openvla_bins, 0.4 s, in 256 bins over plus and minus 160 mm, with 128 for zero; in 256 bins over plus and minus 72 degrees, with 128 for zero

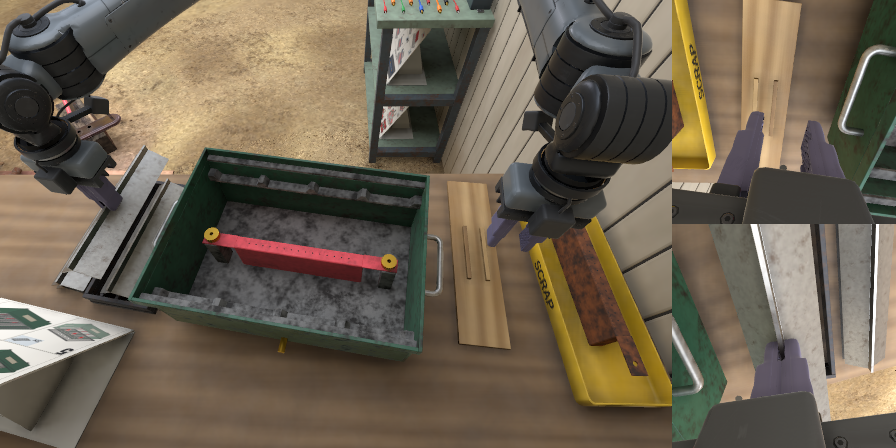R -387 -41 577, 1 52 86, -98 -14 10, 4. L 244 18 472, 1 52 85, -98 -15 10, 34. Base. Camera 640, -1 -51 -86

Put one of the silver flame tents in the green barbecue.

173 119 83 128 128 128 1 128 128 128 128 128 128 92 128 128 128
